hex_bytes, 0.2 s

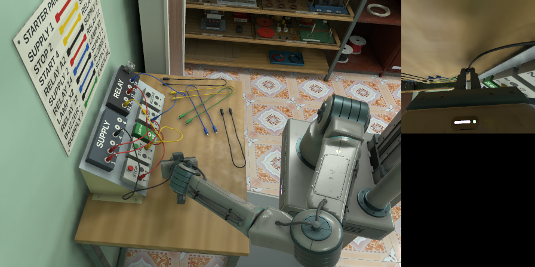R -36 862 591, -15 67 73, -98 -1 -20, 10. Base. Camera 1692, 4 77 64, 100 -6 0

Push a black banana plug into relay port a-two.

7A16806657E681F7E9FFF800800800
